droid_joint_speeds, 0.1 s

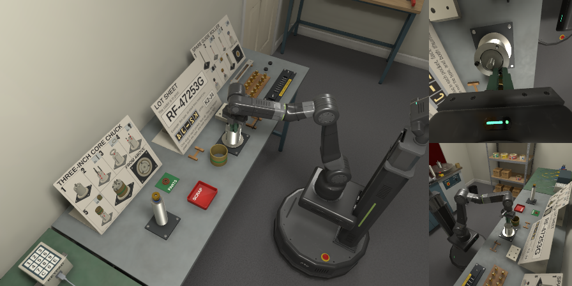R joints -27 29 53 0 99 117, 560 181 128, 0 0 -100, -100 1 0, 9. Torso joints 185. Base. Camera 86 1146 1293, 33 -55 -76, -86 -52 0

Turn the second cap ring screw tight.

[0.00, 0.02, -0.02, 0.00, 0.01, 2.24, 1.00, 0.000, 0.000, 0.000, 0.00]
